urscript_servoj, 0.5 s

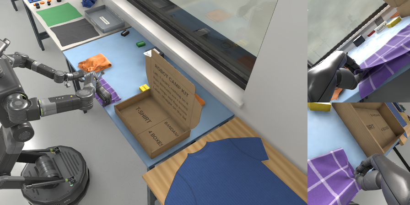R joints 78 9 -101 70 58 -94 132, 527 -72 25, -4 9 -100, 41 -91 -10, 0, tips 16 50 121, 23 58 125, 5 55 124, -13 51 121, -28 54 110. L joints 35 50 -69 108 -22 -49 87, 514 195 27, 52 -5 -85, -85 8 -52, 0, tips 16 -47 121, 18 -58 126, 4 -53 123, -13 -51 122, -27 -53 109. Torso joints 319. Base. Camera 73 -1293 1385, 39 55 -74, 82 -57 1
servoj([1.3554, 0.1540, -1.7577, 1.2289, 1.0042, -1.6483, 2.3091]) # right
rq_move(255) # right
set_thumb([0.016, 0.050, 0.121]) # right
set_index([0.023, 0.058, 0.125]) # right
set_middle([0.005, 0.055, 0.124]) # right
set_ring([-0.013, 0.051, 0.121]) # right
set_little([-0.028, 0.054, 0.110]) # right
servoj([0.6162, 0.8707, -1.2123, 1.8864, -0.3853, -0.8580, 1.5259]) # left
rq_move(255) # left
set_thumb([0.016, -0.047, 0.121]) # left
set_index([0.018, -0.058, 0.126]) # left
set_middle([0.004, -0.053, 0.123]) # left
set_ring([-0.013, -0.051, 0.122]) # left
set_little([-0.027, -0.053, 0.109]) # left
set_torso([0.319])
set_base([0.000, 0.000, 0.0000])

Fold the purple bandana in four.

servoj([1.3535, 0.1537, -1.7583, 1.2273, 1.0033, -1.6473, 2.3097]) # right
rq_move(217) # right
set_thumb([0.015, 0.031, 0.125]) # right
set_index([0.021, 0.059, 0.126]) # right
set_middle([0.004, 0.060, 0.126]) # right
set_ring([-0.013, 0.060, 0.121]) # right
set_little([-0.027, 0.063, 0.110]) # right
servoj([0.6101, 0.8679, -1.2094, 1.8866, -0.3982, -0.8647, 1.5323]) # left
rq_move(217) # left
set_thumb([0.015, -0.032, 0.125]) # left
set_index([0.022, -0.061, 0.125]) # left
set_middle([0.004, -0.060, 0.126]) # left
set_ring([-0.013, -0.059, 0.121]) # left
set_little([-0.028, -0.062, 0.109]) # left
